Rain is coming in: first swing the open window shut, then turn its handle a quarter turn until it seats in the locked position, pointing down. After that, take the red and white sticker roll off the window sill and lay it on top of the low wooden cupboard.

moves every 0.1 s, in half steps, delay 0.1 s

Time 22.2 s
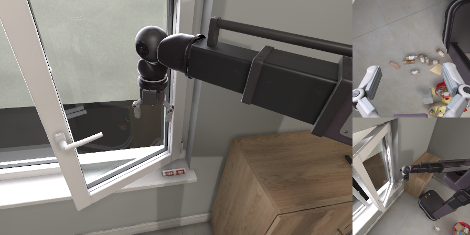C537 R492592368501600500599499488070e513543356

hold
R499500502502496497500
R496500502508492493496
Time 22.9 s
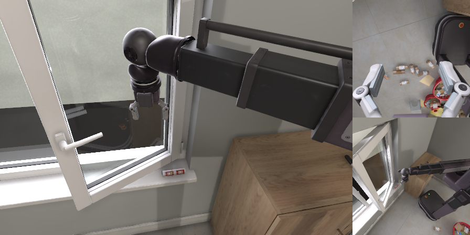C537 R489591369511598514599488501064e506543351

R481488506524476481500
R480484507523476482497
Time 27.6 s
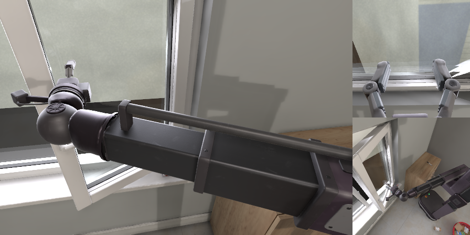C537 R443571377478502597499400502051e478570324

R499550502e500544500
R499550502e500544500
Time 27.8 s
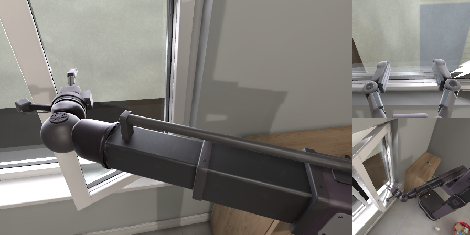C537 R442576377478502597499400502051e478575324

R502552501e502544501
R502548501e503544500
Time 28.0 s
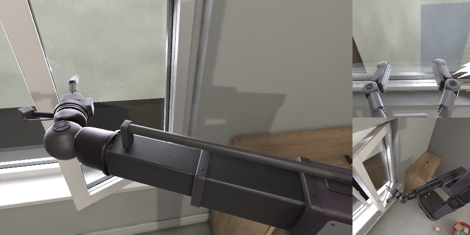C537 R442581378478502597499400502051e478580324

R500548500e500544500
R500550500e500544500
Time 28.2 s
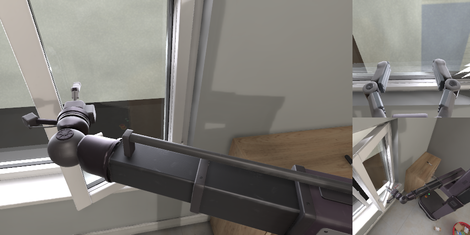C537 R443586378478502597499400502051e478585325

R500552500e500544500
R500552500e500544500
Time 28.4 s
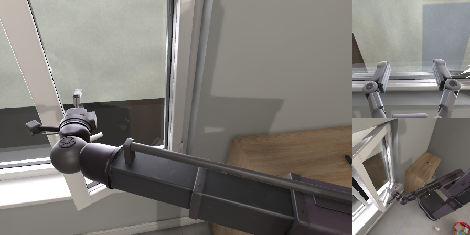C537 R443591377478502597499400502051e478590324

R500550500e500544500
R500550500e500544500
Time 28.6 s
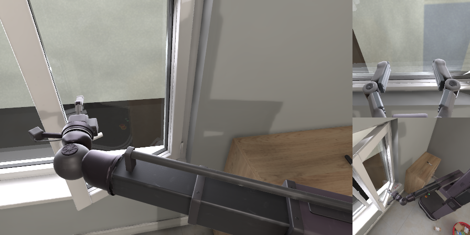C537 R442596377478502597499400502051e478595324

R500550500e500544500
R500550500e500544500
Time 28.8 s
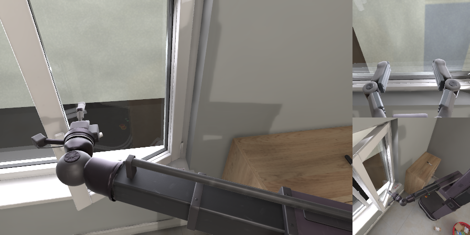C537 R442601377478502597499400502051e478600324

R500552500e500544500
R502550501e502544501
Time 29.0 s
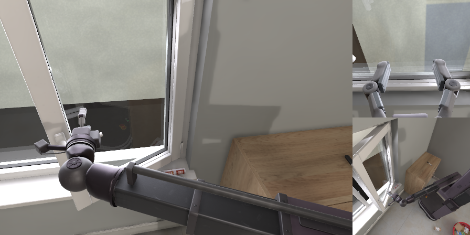C537 R442606377478502597499400502051e478605324

R502548501e502544501
R500548500e500544500
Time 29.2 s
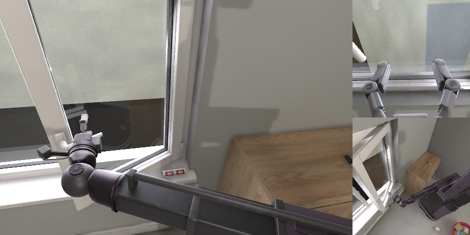C537 R443611377478502597499400502051e478610324

R500550500e500544500
R500550500e500544500
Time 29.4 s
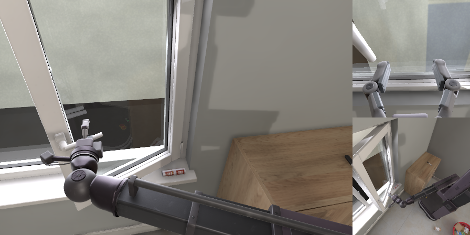C537 R443616377478502597499400502051e478615324

R500550500e500544500
R499550502e500544500
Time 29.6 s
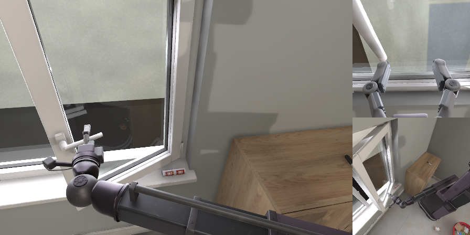C537 R443621377478502597499400502051e478620324

R499548502e500544500
R502542501e502544501
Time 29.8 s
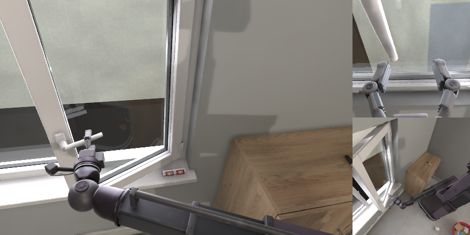C537 R442626378478502598499400501051e478625324

R502534501e503540500
R500524500e500528500
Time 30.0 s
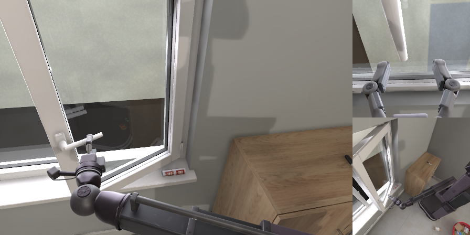C537 R443630378478500598500400500051e478629324

R500514500e500514500
R500506500e500506500
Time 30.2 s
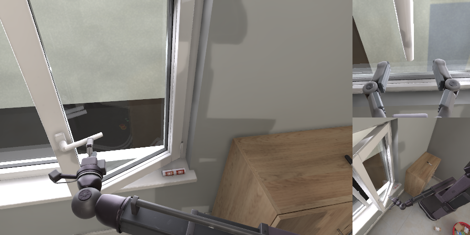C537 R442631378478500598500400500051e478631324

hold
hold
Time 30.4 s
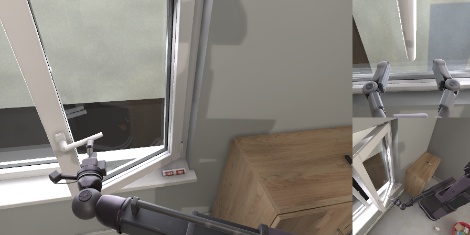C537 R442632378478500598500400500051e478632324

R500500503
R496500515
R492502531498500499495
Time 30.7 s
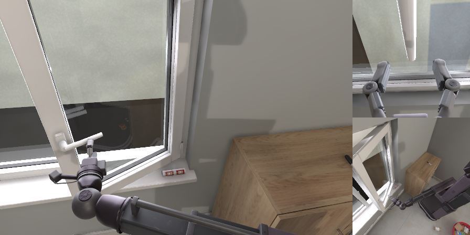C537 R442632379478500598500400500051e478631326

R489502542
R488502546498500499490
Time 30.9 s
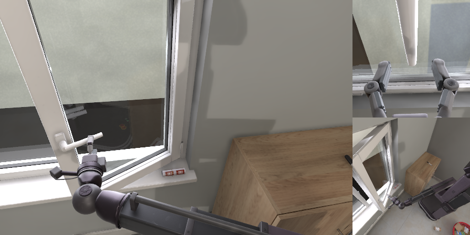C537 R441632383478501598499400501047e476631330

R491502543
R492500534500500500460
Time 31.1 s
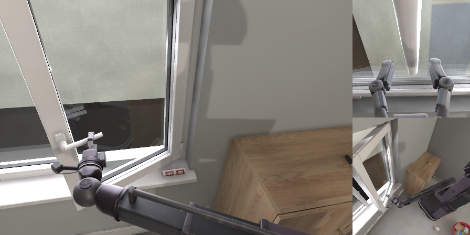C537 R440632388478501598499400501039e475631334

R496500519500500500461
R500500510
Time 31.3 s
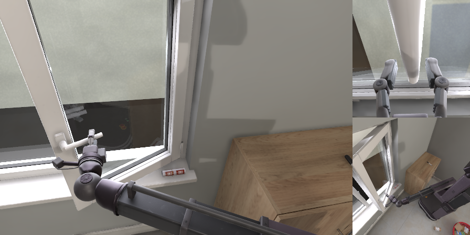C537 R439632390478501598499400501025e474631336

R501500506
hold
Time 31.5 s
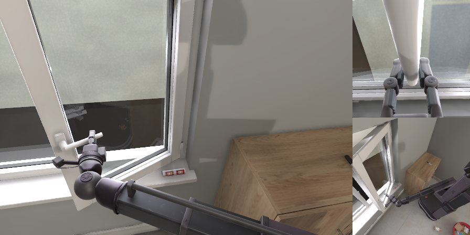C537 R439632391478501597499400501016e474631336

hold
hold
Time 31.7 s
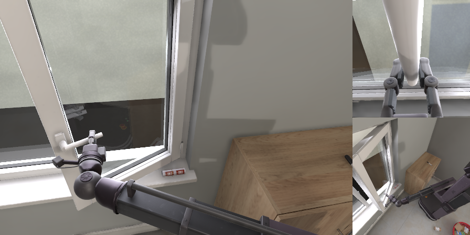C537 R439632391478501598499400501016e474631336

R493502512499502502500
R485502524499506502500
R472502541500512500500
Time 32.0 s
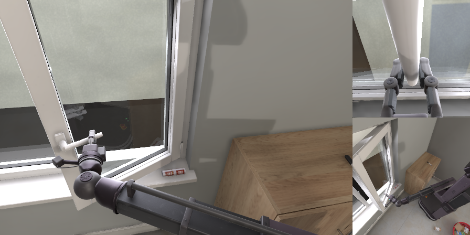C537 R438632392479501598499400501016e471631338

R461502556500518500500
R452502574500522500500
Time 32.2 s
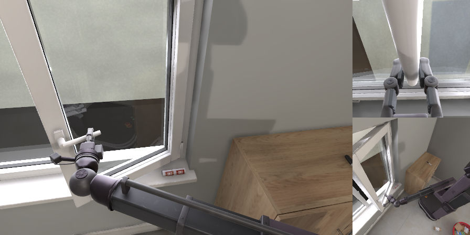C537 R435632396484501599499400501016e464632342

R450502585500524500500
R453502590500526500500
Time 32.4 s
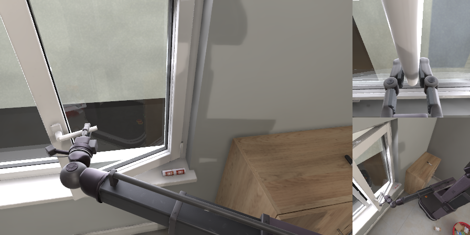C537 R429632404493501600499400501016e454631350

R458502591500526500500
R465502584500522500500
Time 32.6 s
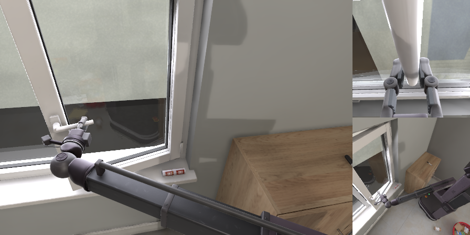C537 R424632413503501600499400501016e444631358

R474502573500520500500
R483502557500516500500
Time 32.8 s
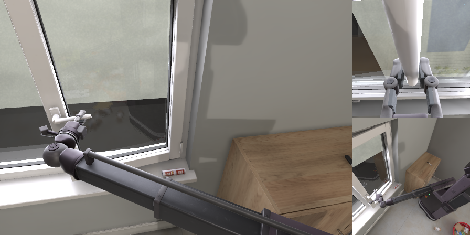C537 R420632421511501599500400501016e437631366

R489502544500512500500
R495502531500508500500
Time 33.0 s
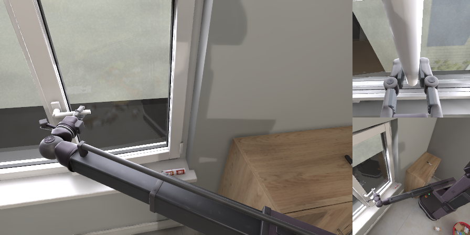C537 R418632427517501599500400501016e433631371

R498502523500506500500
R500502517
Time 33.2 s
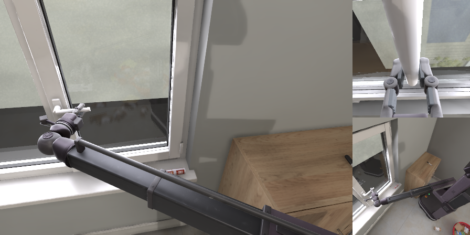C537 R417632429519501598500400501016e431632373

R499502514500504500500
R500502513
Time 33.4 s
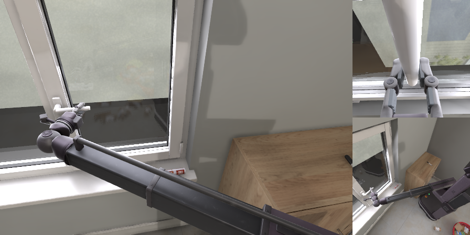C537 R417632431520501598500400501016e430632375

R500502513
R500502513500502500500
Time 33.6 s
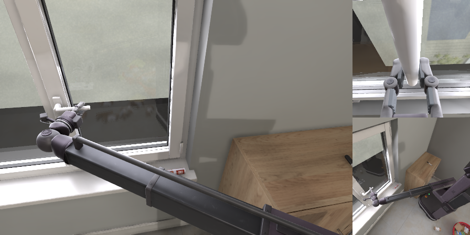C537 R417632431521501598500400501016e430632375

hold
hold
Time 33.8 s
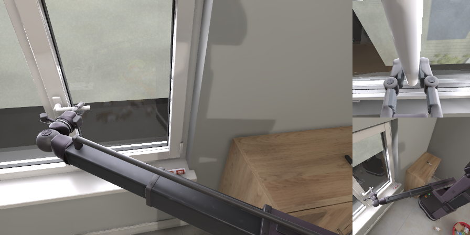C537 R417632431522501598500400501016e430632375

R499510512496500509500
R500520510493498520500
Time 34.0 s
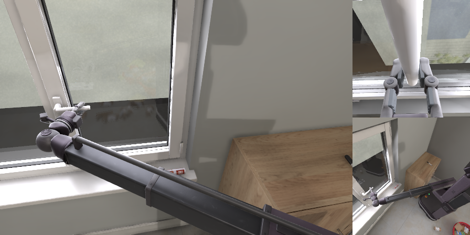C537 R417632431522501598500400501016e430631375

R497532508489498532500
R495542506486500539500
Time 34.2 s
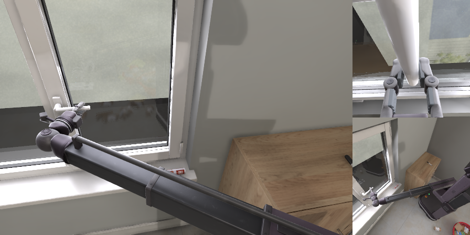C537 R417633431521504598507400502017e430631375

R492544504485500541500
R489544502485498541500
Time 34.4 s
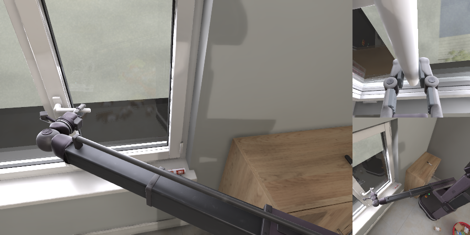C537 R416636431520511597521402506016e430631375

R484542501485498541500
R482542501485498541500
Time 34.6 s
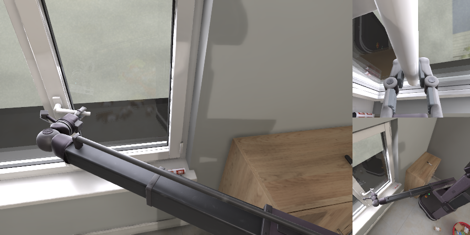C537 R416639431518517597534407510016e430631375

R478540499485498541500
R476540499485498541500
